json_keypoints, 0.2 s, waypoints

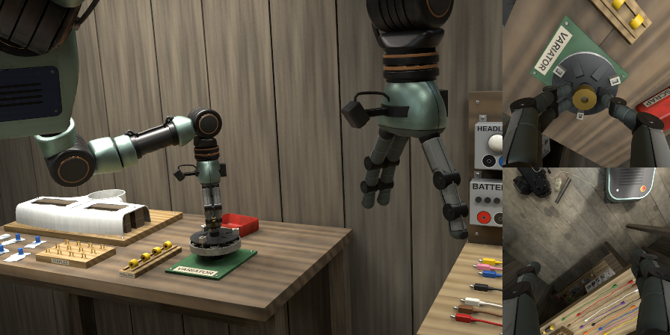R 447 -431 1121, 0 0 -100, 0 100 0, 126, tips 0 -75 146, 12 74 147, -12 74 147. L 464 364 907, 0 0 -100, 25 97 0, 41, tips 0 30 145, 12 -28 147, -12 -28 146. Base. Camera 28 -981 1323, 37 91 -21, 92 -39 -7
{"right": {"points": [447.5, -431.3, 1240.8, 447.3, -504.2, 1120.7, 447.3, -358.1, 1120.9], "thumb": [0.0, -74.9, 145.6], "index": [11.5, 73.6, 146.7], "middle": [-11.5, 73.6, 146.7]}, "left": {"points": [463.7, 364.8, 1027.4, 471.2, 394.0, 907.3, 456.0, 334.9, 907.5], "thumb": [0.0, 29.7, 145.2], "index": [11.5, -28.5, 146.6], "middle": [-11.5, -28.2, 146.4]}, "base": [0.0, 0.0, 0.000]}

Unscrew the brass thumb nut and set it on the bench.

{"right": {"points": [447.6, -430.8, 1240.9, 447.5, -503.7, 1120.9, 447.5, -357.6, 1121.0]}, "left": {"points": [463.8, 363.7, 1027.7, 484.5, 386.7, 907.7, 442.8, 341.2, 907.6], "thumb": [0.0, 29.5, 145.2], "index": [11.5, -28.6, 146.5], "middle": [-11.5, -28.0, 146.3]}, "base": [0.0, -0.1, -0.001]}
